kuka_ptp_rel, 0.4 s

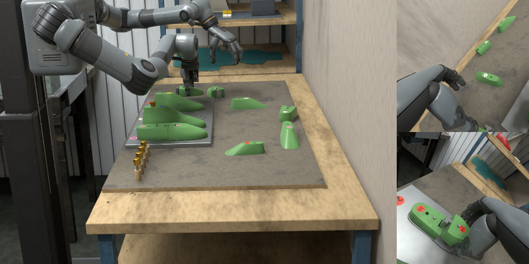R joints 54 4 -65 88 54 -62 -7, 421 259 75, 2 0 -100, -1 100 0, 43, tips 16 16 124, 26 77 125, 6 74 125, -13 42 57. L joints 13 72 -13 118 65 -62 16, 561 320 170, 0 -1 -100, -94 35 0, 74, tips 17 -1 123, 28 -92 125, 6 -92 125, -13 -40 66. Torso joints 717. Base. Camera 610 -1866 634, -7 94 -32, 100 6 -4

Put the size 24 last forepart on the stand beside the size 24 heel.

R: PTP_REL {A1 -0.37, A2 -0.12, A3 -0.20, A4 -0.35, A5 -0.14, A6 0.44, A7 0.02}
R: GRIP(28.8)
R: SET_thumb({thumb_x 1.6, thumb_y 0.1, thumb_z 0.2})
R: SET_ring({ring_x -0.2, ring_y 1.3, ring_z -1.0})
L: PTP_REL {A1 -0.05, A2 0.01, A3 0.04, A4 -0.03, A5 0.05, A6 0.03, A7 -0.05}
L: GRIP(74.7)
